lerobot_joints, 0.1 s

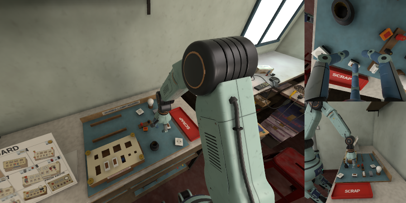R joints 4 25 115 2 32 -3, 422 -29 92, 0 1 -100, 100 -4 0, 37, tips 0 -26 147, 23 13 147, -23 13 147. Torso joints 260. Base. Camera 50 180 732, 67 -26 -70, -36 -93 0
{"j1.pos": 4.0, "j2.pos": 24.6, "j3.pos": 114.5, "j4.pos": 1.9, "j5.pos": 32.3, "j6.pos": -3.1, "grip.pos": 26, "thumb_x.pos": 0.0, "thumb_y.pos": -26.3, "thumb_z.pos": 146.7, "index_x.pos": 22.8, "index_y.pos": 13.2, "index_z.pos": 146.9, "middle_x.pos": -22.7, "middle_y.pos": 13.3, "middle_z.pos": 146.5, "t1.pos": 259.7, "forward.pos": 0.0, "left.pos": 0.0, "turn_left.pos": 0.0}

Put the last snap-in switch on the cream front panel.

{"j1.pos": 9.1, "j2.pos": 27.7, "j3.pos": 110.7, "j4.pos": 2.3, "j5.pos": 33.4, "j6.pos": -7.5, "grip.pos": 26, "thumb_x.pos": 0.0, "thumb_y.pos": -26.6, "thumb_z.pos": 147.1, "index_x.pos": 23.1, "index_y.pos": 13.2, "index_z.pos": 147.2, "middle_x.pos": -22.5, "middle_y.pos": 13.4, "middle_z.pos": 146.9, "t1.pos": 259.7, "forward.pos": 0.0, "left.pos": -0.1, "turn_left.pos": 0.0}
